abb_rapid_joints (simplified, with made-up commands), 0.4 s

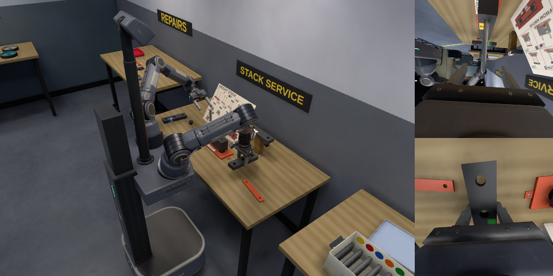R joints 11 62 19 90 -58 45 46, 508 -149 794, -1 0 -100, 0 100 0, 54. L joints 39 50 15 74 28 81 52, 510 264 972, 0 -91 -42, 100 0 0, 76. Torso joints 561. Base. Camera -383 -1133 1897, 45 68 -58, 84 -55 0
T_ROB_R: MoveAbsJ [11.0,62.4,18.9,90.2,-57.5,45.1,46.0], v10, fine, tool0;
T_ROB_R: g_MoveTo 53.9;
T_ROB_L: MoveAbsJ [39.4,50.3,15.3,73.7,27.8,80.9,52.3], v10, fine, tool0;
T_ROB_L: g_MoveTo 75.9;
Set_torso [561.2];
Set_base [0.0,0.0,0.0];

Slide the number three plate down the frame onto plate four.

T_ROB_R: MoveAbsJ [7.2,55.6,28.6,89.1,-53.2,57.7,30.5], v300, fine, tool0;
T_ROB_R: g_MoveTo 45.0;
Set_base [0.0,0.1,0.0];
